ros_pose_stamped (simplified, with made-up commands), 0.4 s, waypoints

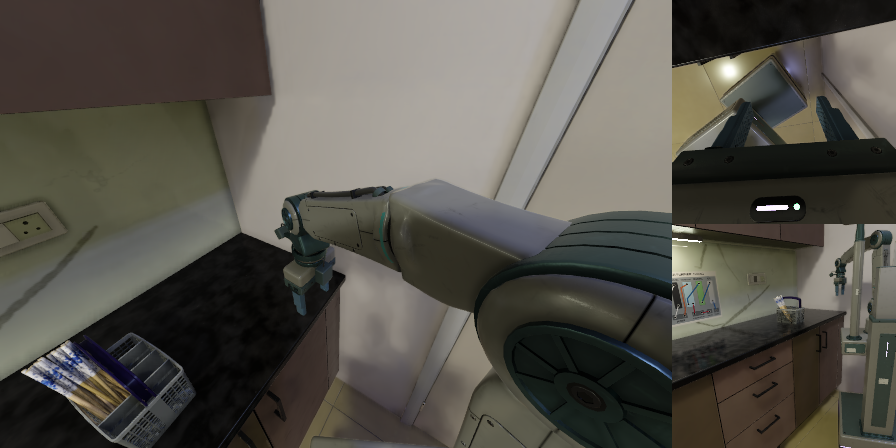R 354 231 1047, 0 0 -100, 85 -53 0, 71. Base. Camera 14 156 1469, 84 6 -54, 7 -100 0
pose: {position: {x: 0.3545, y: 0.2307, z: 1.0466}, orientation: {x: -0.874, y: -0.485, z: 0.001, w: 0.000}}
gripper: {position: 0.0710}
base: {forward: 0.0000, left: 0.0000, turn_left: 0.000}

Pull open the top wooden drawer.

pose: {position: {x: 0.3530, y: 0.2311, z: 1.0477}, orientation: {x: -0.876, y: -0.483, z: -0.001, w: 0.002}}
base: {forward: -0.0006, left: 0.0000, turn_left: 0.029}
